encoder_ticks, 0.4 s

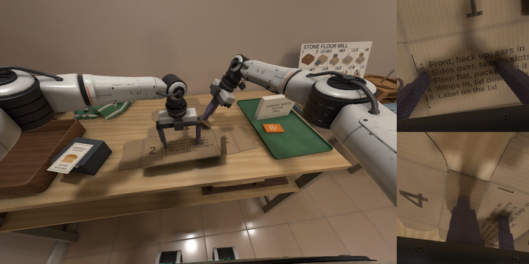R joints 91 11 -102 35 -53 74 -88, 635 -60 56, -1 47 -88, -96 -25 -12, 0. L joints 96 14 -106 76 -81 77 -114, 515 49 15, 1 0 -100, 10 -100 0, 127. Torso joints 289. Base. Head -3 46. Camera 148 -4 460, 69 -4 -72, -5 -100 0
3079,2171,884,2442,1450,2895,1045,0,3135,2202,838,2915,1123,2920,756,127,289,0,0,2048,2015,2572

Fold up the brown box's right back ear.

3004,2021,951,2133,1453,2991,891,0,3118,2201,828,2911,1117,2906,747,128,288,0,0,2048,2015,2572
